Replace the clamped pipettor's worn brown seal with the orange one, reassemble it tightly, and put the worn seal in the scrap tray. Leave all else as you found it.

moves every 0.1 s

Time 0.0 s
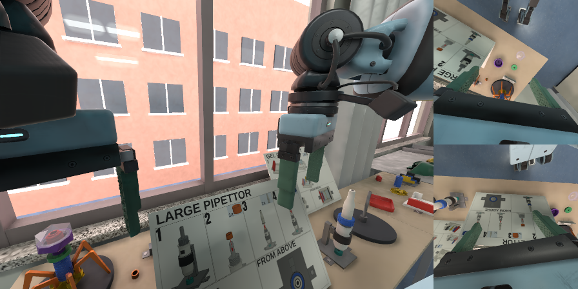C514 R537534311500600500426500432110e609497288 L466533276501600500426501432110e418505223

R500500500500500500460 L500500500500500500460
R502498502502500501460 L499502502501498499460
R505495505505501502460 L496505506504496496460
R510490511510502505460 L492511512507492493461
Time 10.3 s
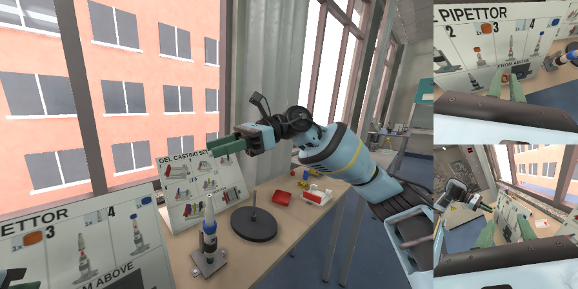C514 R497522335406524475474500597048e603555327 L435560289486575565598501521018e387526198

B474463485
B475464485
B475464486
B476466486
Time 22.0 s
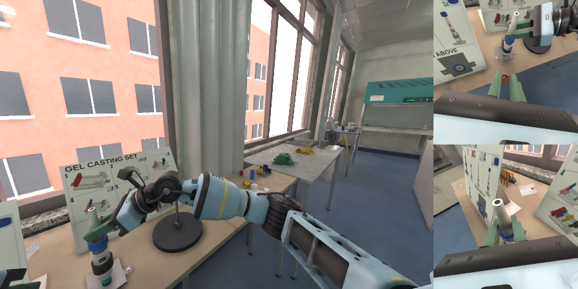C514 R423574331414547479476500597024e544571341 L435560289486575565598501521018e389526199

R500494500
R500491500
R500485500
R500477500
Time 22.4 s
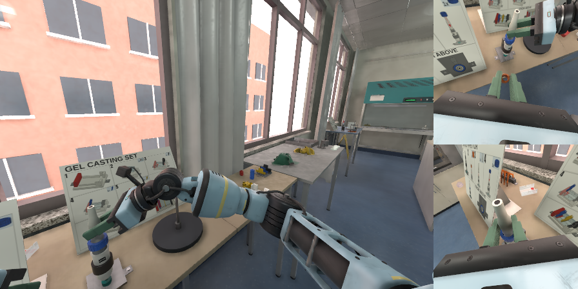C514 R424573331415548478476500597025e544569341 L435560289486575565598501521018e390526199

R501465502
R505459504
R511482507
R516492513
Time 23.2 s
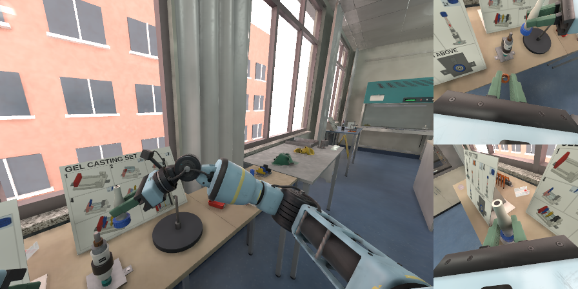C514 R435564339414546480477500597024e554568342 L435560289486575565598501521018e389526199

R517546513500501500500
R514549511e521518495
R511551507e516518495
R508550506e512519494
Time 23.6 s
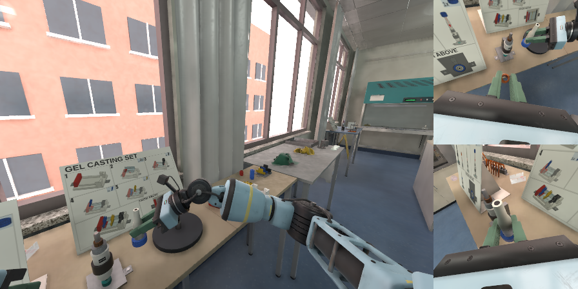C514 R442587345414546481478500598024e564577340 L435560289486575565598501521018e389526199

R506547504500501500500
R504539503
R502529501
R501518500
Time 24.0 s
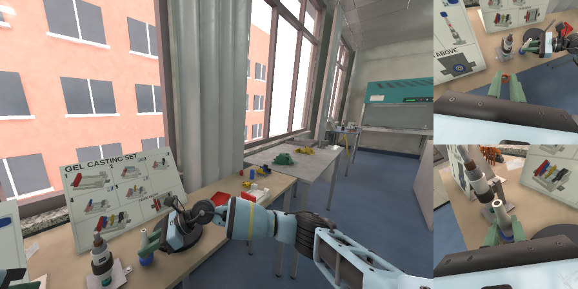C514 R444604346413546481479500598024e566584338 L435560289486575565598501521018e389526199

R500510500
R500505500
R500502500
hold
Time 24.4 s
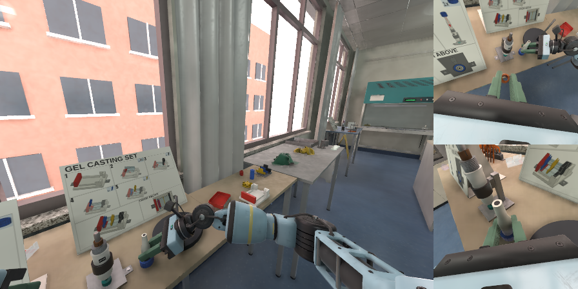C514 R444607346413546481479500598024e566585337 L435560289486575565598501521018e389526199

hold
R500500500500500500518
hold
hold
hold
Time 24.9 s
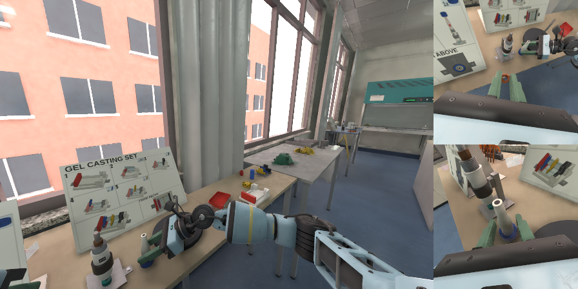C514 R444607346413546481479500598042e566585337 L435560289486575565598501521018e389526199

hold
R501499500
R505494501
R510487502
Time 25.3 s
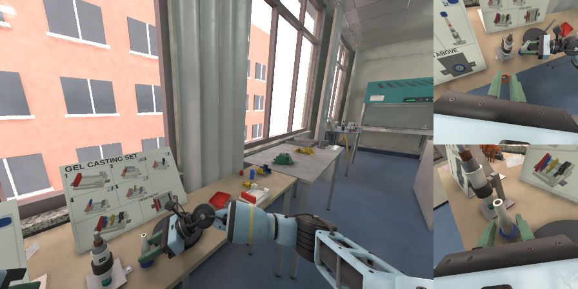C514 R445606346413546482479500598042e567585337 L435560289486575565598501521018e389526199

R514480503
R516474504500500499500
R513467501500500498492
R506462498501500496500
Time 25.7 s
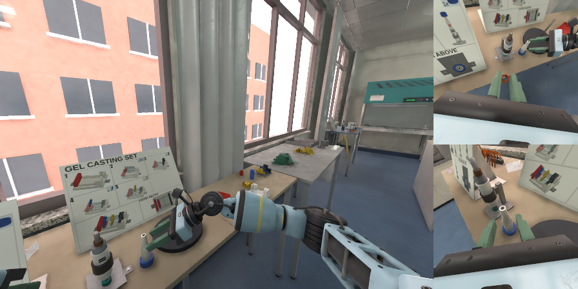C514 R451595347414548482479500598041e572579338 L435560289486575565598501521018e389526199

R496460492501499494500
R484460486502498492500
R475464482502499490500
R470468480502499489500
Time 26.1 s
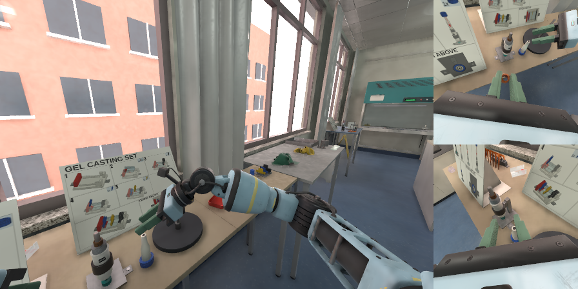C514 R445578342420558482478500597034e562570342 L435560289486575565598501521018e389526199

R470474480503499490500e455472504
R474480482503499491500
R481486487502500492500
R488492492501500495500
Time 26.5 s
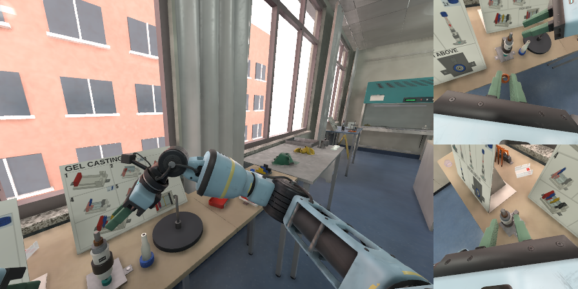C514 R434568334429569483476500597034e545559342 L435559289486575565598501521018e390526199

R494497496
R498499499501500499500
hold
hold
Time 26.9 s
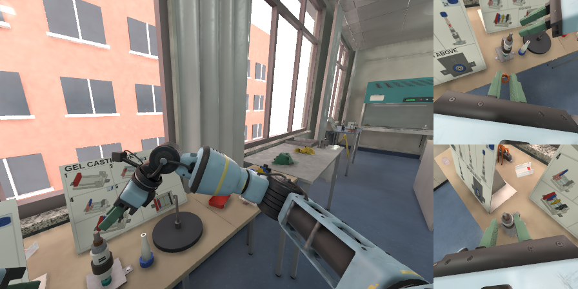C514 R433568333431571484476500597034e542557342 L435559289486575565598501521018e389526199

hold
R499501500499500500496
R496504499
R492508497
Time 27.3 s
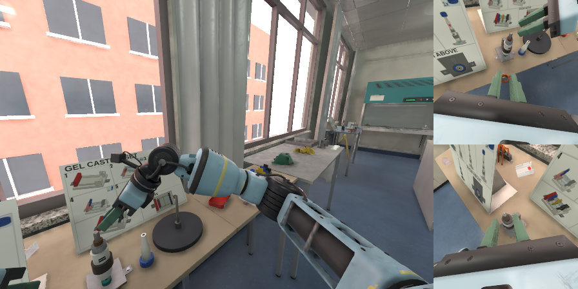C514 R431569333431571483476501597030e541558342 L435559289486575565598501521018e389526199

R489512496
R488516496
R488518496
R492517497
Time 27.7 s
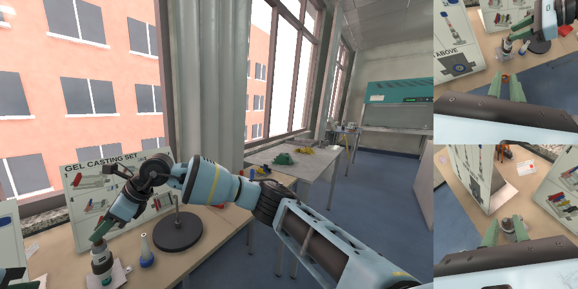C514 R427576331431571483476501597030e538561341 L435559289486575565598501521018e390526199

R496514498
R499509499
R500505500
R500502501
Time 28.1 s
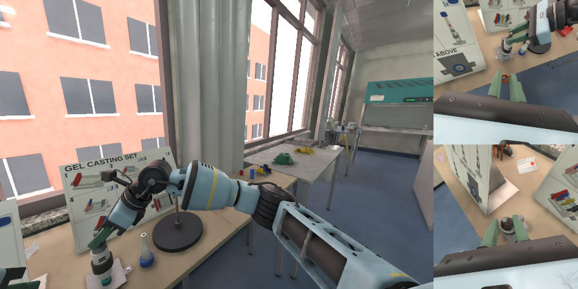C514 R426579331431571483476501597030e537563341 L435559289486575565598501521018e389526199

hold
hold
R500500500500499500470
hold
hold
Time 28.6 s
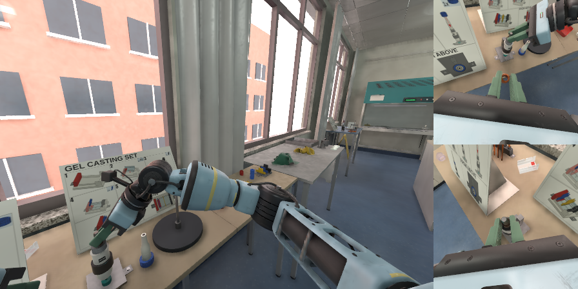C514 R426579331431571482476501597018e537563341 L435559289486575565598501521018e390526199

hold
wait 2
R500496500
R500491500
R500485500
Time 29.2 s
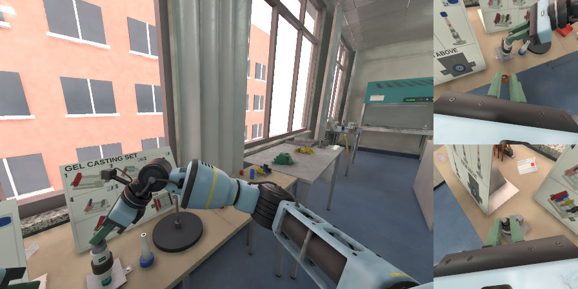C514 R426578331431571482476500597018e537562340 L435559289486575565598501521018e390526199

R500480500
R500476501500501500500
R502475504
R506477513500502500500
